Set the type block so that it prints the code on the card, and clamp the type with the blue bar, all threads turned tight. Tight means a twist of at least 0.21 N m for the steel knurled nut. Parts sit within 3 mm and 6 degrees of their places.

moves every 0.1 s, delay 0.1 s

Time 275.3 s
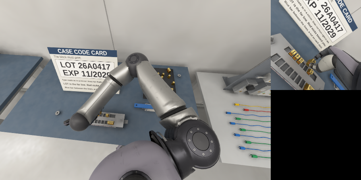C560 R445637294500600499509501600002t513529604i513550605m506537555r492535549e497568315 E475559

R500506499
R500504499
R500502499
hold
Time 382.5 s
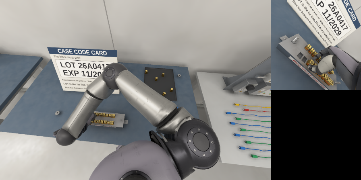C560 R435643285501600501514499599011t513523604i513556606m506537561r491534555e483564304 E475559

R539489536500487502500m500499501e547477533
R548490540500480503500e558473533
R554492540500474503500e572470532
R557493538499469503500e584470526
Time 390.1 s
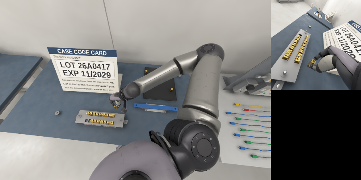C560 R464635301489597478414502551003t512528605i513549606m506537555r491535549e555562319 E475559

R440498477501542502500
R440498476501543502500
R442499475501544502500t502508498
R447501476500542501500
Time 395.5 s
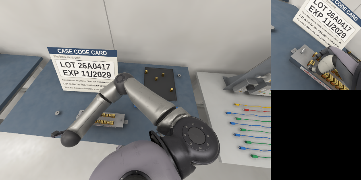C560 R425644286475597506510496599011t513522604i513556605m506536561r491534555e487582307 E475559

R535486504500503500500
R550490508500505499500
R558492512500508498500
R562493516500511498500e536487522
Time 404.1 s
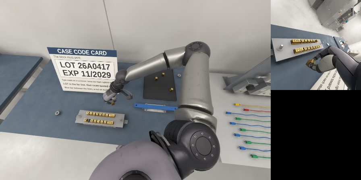C560 R460634305501600500414501449003t513527605i513549606m506538555r491536549e545562322 E475559

R465500472500456501500
R463500472500458501500
R462500472500461501500e438518497
R462500473500466500500
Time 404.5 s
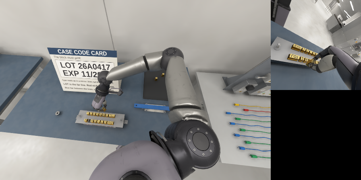C560 R446635295500600500457500410003t513527605i513549606m506538555r491536549e524569323 E475559

R463501475500471500500
R464502477500478500500
R465502480500484501500
R472506485501490501500
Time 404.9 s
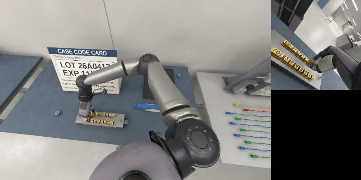C560 R434635287500600500486500401003t513527605i513549606m506538555r491536549e505573318 E475559

R481508490
R491509495
R497508498500500500500
R500507499
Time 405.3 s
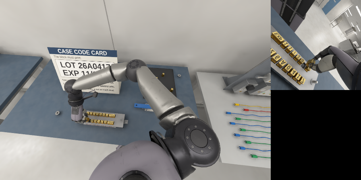C560 R429638284500600500490500400003t513527605i513549606m506538555r491536549e499575315 E475559

R500505499
hold
R500501499
R500500499
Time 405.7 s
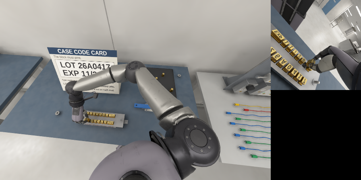C560 R429640284500600500490500400003t513527605i513549606m506538555r491536549e498575315 E475559

hold
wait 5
R500504500502501498500
R499507500504501496500
R499509500
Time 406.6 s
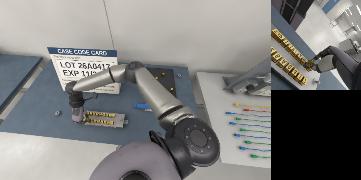C560 R428641284503600503489503401003t513527605i513549606m506538555r491536549e497575314 E475559

R499509500
R500508499
R500507499e500508499
R500507499
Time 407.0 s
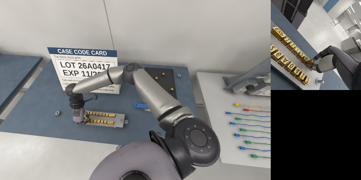C560 R428644285504600504489504401003t513527605i513549606m506538555r491536549e496577314 E475559

R500508499
R500508499
R500508499
R500505499
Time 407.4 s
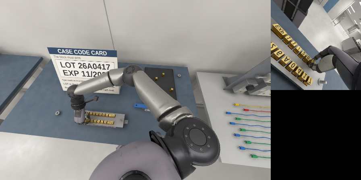C560 R428647284504600503489504401003t513527605i513549606m506538555r491536549e496579313 E475559

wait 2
Rt501505499i501496499
Rt500502500i500499500
Rt500499500i500501500
Rt500498500i500502500
Rt500497500i499503500
Rt500496500i499504500
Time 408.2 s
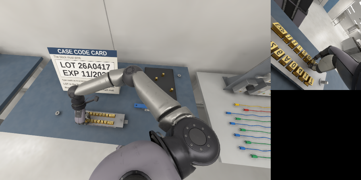C560 R428648284504600503489504401006t513525605i513550606m506538555r491536549e496580313 E475559

Ri499505500m500499503r500499503
Rt500499500m500499504r500499504
Rm500501504r500499505
Rm500501503r500499504
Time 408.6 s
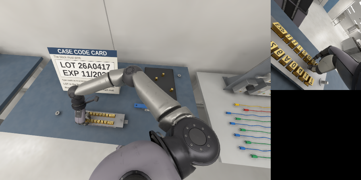C560 R428648284504600503489504401011t513522605i512555606m506537558r491534552e496580313 E475559

Rm500500502
R500499500m500500502
R500496500r500500501
R500488499m500500502
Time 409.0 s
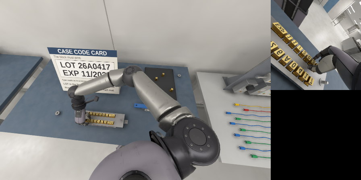C560 R428647285504600503489504401012t513522605i512556606m506537560r491534555e496579313 E475559

R500479499
R500471499
R500469499
R501477499
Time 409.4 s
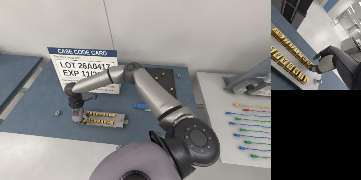C560 R428638284503600504489504401011t513522605i512556606m506537562r491534555e497574314 E475559

hold
hold
hold
hold
B496500500
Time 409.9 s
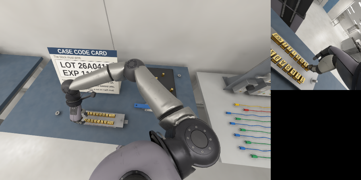C560 R429636285504600503489504401011t513522605i512556606m506537562r491534555e497572315 E475559

B484499500
B468498500
B455497500
B450496500
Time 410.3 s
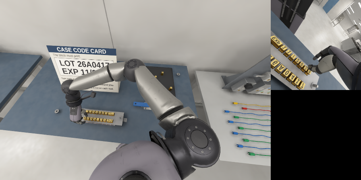C560 R429636283504600503489503401011t513522605i512556606m506537562r491534555e500572310 E475559

B453496500
B464497500
B479499500
hold
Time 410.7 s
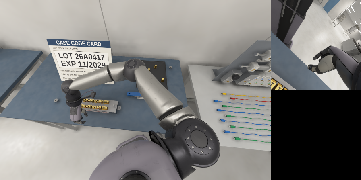C559 R428636285503600504489504401011t513522605i512556606m506537562r491534555e496573316 E475559

hold
hold
hold
hold
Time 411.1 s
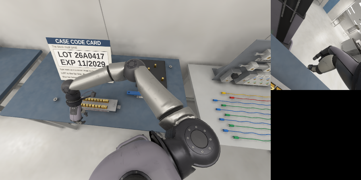C560 R429636284504600503489504401011t513522605i512556606m506537562r491534555e497572314 E475559

hold
hold
hold
E507500
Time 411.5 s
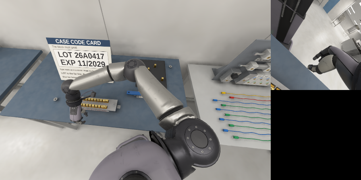C560 R429636285504600503489504401011t513522605i512556606m506537562r491534555e497572315 E475559

E527499
E549498
E558498
E545498
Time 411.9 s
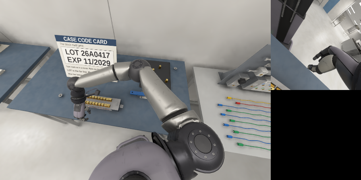C559 R438636295504600503474504404011t513522605i512556606m506537562r491534555e510573314 E485559

hold
hold
hold
hold
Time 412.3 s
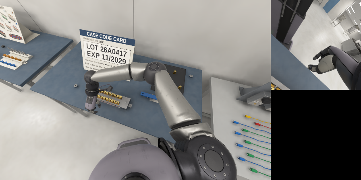C559 R443636300504600502465504406011t513522605i512556606m506537562r491534555e517573312 E490559

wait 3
Rt500498500i500504500m499499502
Rt499489501i500514501m499502515
Rt500477501i502523501m498518535
Rt500471498i505525499m499538539
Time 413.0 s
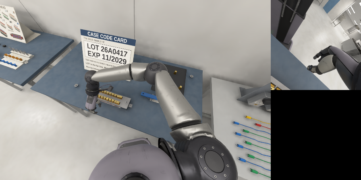C559 R443636300504600502465504406028t512513606i513569607m505539578r491534555e517573312 E490559

Rt500477497i506520497m500545527
Ri506512497m502536510
Rm502521501
hold
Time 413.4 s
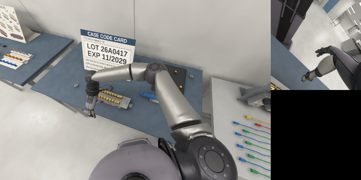C559 R443636300504600502465504406081t512490603i520589604m505587605r491534555e517573312 E490559

hold
hold
R513497502500502500500t500509501i500492501m500495500
R527495506500504500500t500516501i500484501m500488500
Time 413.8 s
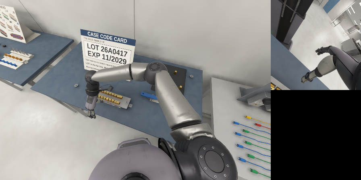C559 R444636300504600502465504407081t512491604i520587604m506588605r491534555e519572312 E490559

R543495511500509500500t500515501i500485501m500488500
R553496513500514500500t500512500i500487500m500488500
R559498515500521500500t500506500i500494500m500488500e570490501
R562499515500526500500t500506500i500495500m500493500e576492494
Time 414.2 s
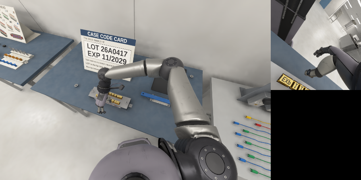C559 R461635305504600502450504413051t512508604i520570605m506573605r491534555e538568314 E490559

R563500515499532500500i500497500m500495500e578493486
R561501515499536501500i500498500m500499500e579491477
R558501514500540501500t501506500i500497500m500497500r500500498e574492470
R554502513500542500500t500501500i500499500m500499500r501500500
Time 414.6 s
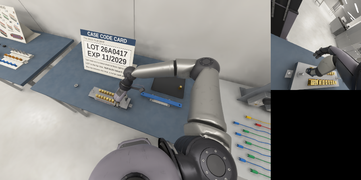C559 R483635310504600500419503442043t512512605i520567605m506568605r491534555e566565308 E490559

R549502512500542500500t500505500i500496500m500496500r500500499
R545502511500542500500t500498500i500501500m500499500r500500501
R541502510500542500500i500501500
R539502509500543501500e540501458
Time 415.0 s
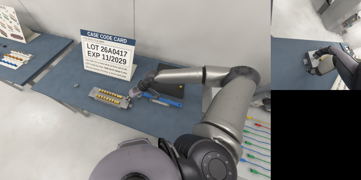C559 R500636315503600499400503491040t513513605i520566605m506566605r492534555e585563294 E490559

R537502509500543501500e537507457
R535502508500543501500e530512459
R533503508500542500500e526515461
R532503508501542500500
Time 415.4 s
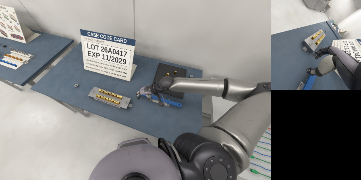C559 R513637318501600497409502542042t513512605i520567605m506566605r492534555e596566279 E490559

R531503509501543499500
R530503509501543499500
R529503508501543500500
R528504508501543500500
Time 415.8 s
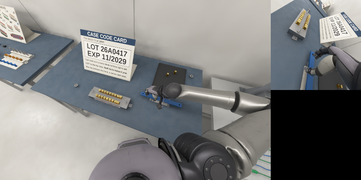C559 R525638321500600498442502582042t513512605i520567605m506566605r492534555e601571269 E490559

R528504508501543500500
R526505507501543499500
R524505507501541499500
R521505506501537499500
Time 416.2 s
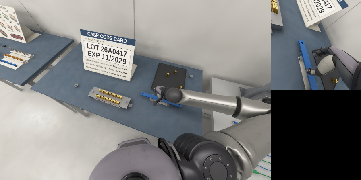C559 R535640324499600499497501600042t513512605i520567605m506566605r492534555e601572269 E490559

R518506505501532500500
R515507504500527500500
R511507503500521499500
R508507502500515499500
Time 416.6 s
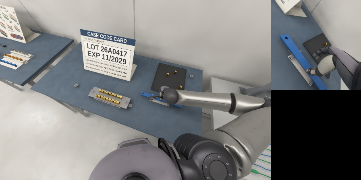C559 R541643326500600500528500596042t513512605i520567605m506566605r492534555e599571274 E490559

R504507501
R501507500
R500504500500501500500
R499502499
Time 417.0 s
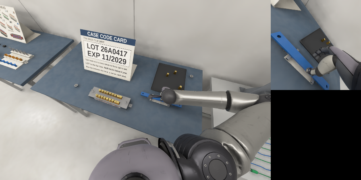C559 R542645326500600500533500594042t513512605i520567605m506566605r492534555e598570276 E490559

hold
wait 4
R499499501
hold
hold
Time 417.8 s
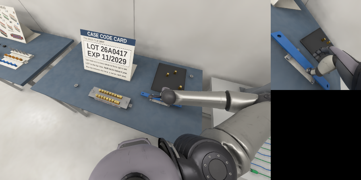C559 R542645326500600500533500594042t513512605i520567605m506566605r492534555e598570276 E490559

hold
R497508498
R497516497500501500500
R497519497
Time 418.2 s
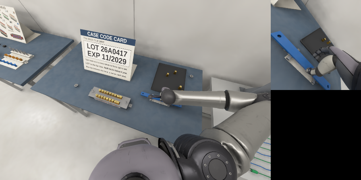C559 R541648325500600500533500594042t513512605i520567605m506566605r492534555e597571278 E490559

R498515499
R499511499
R499508499
R499505499
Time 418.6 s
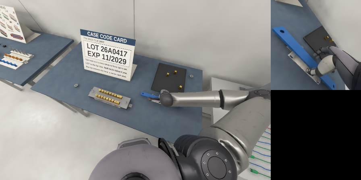C559 R541653325499600500534500594042t513512605i520567605m506566605r492534555e596571281 E490559

hold
hold
R499500500
Rt500505500i500495500m500495500
hold
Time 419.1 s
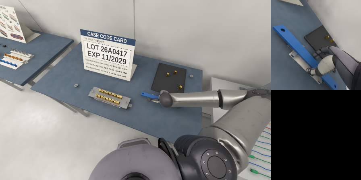C559 R541653325499600500534500594040t513513605i520566605m506565605r492534555e595571281 E490559

Rt500505500i500495500m500495500
Rt500504500i500495500m500495500
Rt500504500i500495500m500495500
Rt500504500i500495500m500495500
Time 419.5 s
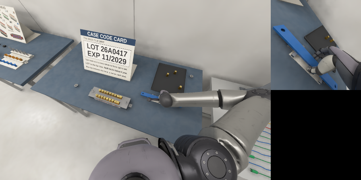C559 R541653325499600500534500594027t513519605i520558605m505558605r492534555e595571281 E490559

Rt500504500i500495500m500495500
Rt500499500i500495500m500499500
Rt500504499i500499499m500498499
Rt501509498i499498499m500497498r500500498
Rt501515497i499496499m499495498
